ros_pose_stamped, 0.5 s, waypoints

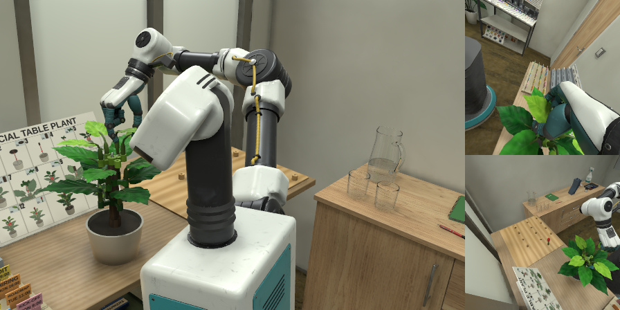R 446 -371 374, -14 7 -99, 44 90 0, 22, tips 16 20 124, 16 69 125, 6 44 65, -10 42 57, -22 41 52. Base. Camera -237 531 823, 37 -84 -40, -90 -43 6
pose: {position: {x: 0.4464, y: -0.3710, z: 0.3739}, orientation: {x: -0.228, y: -0.970, z: -0.016, w: 0.078}}
gripper: {position: 0.0217}
thumb: {thumb_x: 0.0156, thumb_y: 0.0199, thumb_z: 0.1238}
index: {index_x: 0.0155, index_y: 0.0689, index_z: 0.1251}
middle: {middle_x: 0.0062, middle_y: 0.0444, middle_z: 0.0648}
ring: {ring_x: -0.0101, ring_y: 0.0425, ring_z: 0.0573}
little: {little_x: -0.0218, little_y: 0.0414, little_z: 0.0520}
base: {forward: 0.0000, left: 0.0000, turn_left: 0.000}

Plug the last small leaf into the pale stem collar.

pose: {position: {x: 0.4473, y: -0.3712, z: 0.3675}, orientation: {x: -0.229, y: -0.970, z: -0.022, w: 0.078}}
gripper: {position: 0.0070}
thumb: {thumb_x: 0.0160, thumb_y: 0.0249, thumb_z: 0.1232}
index: {index_x: 0.0161, index_y: 0.0635, index_z: 0.1243}
middle: {middle_x: 0.0062, middle_y: 0.0445, middle_z: 0.0648}
ring: {ring_x: -0.0102, ring_y: 0.0427, ring_z: 0.0572}
little: {little_x: -0.0215, little_y: 0.0415, little_z: 0.0519}
base: {forward: 0.0000, left: -0.0001, turn_left: 0.000}
